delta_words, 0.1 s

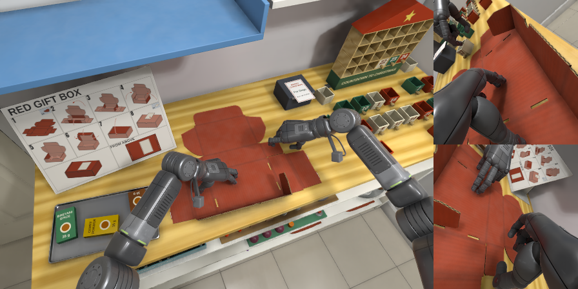R 233 722 484, -15 97 20, -99 -16 4, 30, tips 16 17 107, 15 80 112, 6 44 74, -10 40 66, -21 39 59. L 16 780 367, 0 100 7, -94 3 -34, 96, tips 15 13 122, 23 -106 124, 6 -106 125, -10 -40 66, -22 -39 60. Base. Camera 795, 1 83 56, 100 -2 0

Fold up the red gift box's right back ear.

R left 1 down 42 away 36 tipaway 1 cw 4 tipleft 1 open 1t500499499i500499495m500500500r500500500l500500500 L left 4 down 16 near 2 tipnear 1 tipleft 1 close 7t500496501i500500500m500510502r500500500l501501500 B500500500
